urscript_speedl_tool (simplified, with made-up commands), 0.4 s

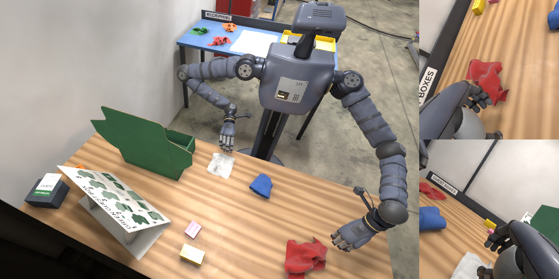R 128 863 668, -1 83 -56, -17 -56 -81, 35, tips 15 22 124, 21 72 126, 4 72 126, -13 73 122, -28 74 109. L 539 847 239, 25 96 10, 89 -26 38, 49, tips 15 -15 124, 21 -79 125, 4 -80 126, -13 -78 122, -27 -80 110. Base. Camera 962, 2 76 65, 100 -2 0

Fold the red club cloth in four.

right: speedl(in_tool([0.045, 0.112, 0.059, 0.20, 0.34, -0.01]), a=5)
right: rq_move(162)
right: set_thumb([0.000, 0.000, 0.000])
right: set_index([0.000, 0.000, 0.000])
right: set_middle([0.000, 0.000, 0.000])
right: set_ring([0.000, 0.000, 0.000])
right: set_little([0.000, 0.000, 0.000])
left: speedl(in_tool([0.034, -0.112, -0.005, 0.20, 0.06, -0.24]), a=5)
left: rq_move(141)
left: set_thumb([0.000, -0.003, 0.001])
left: set_index([0.000, 0.003, 0.000])
left: set_middle([0.000, 0.002, 0.000])
left: set_ring([0.000, 0.000, 0.000])
left: set_little([0.000, 0.000, 0.000])
set_base([0.000, 0.000, 0.000])
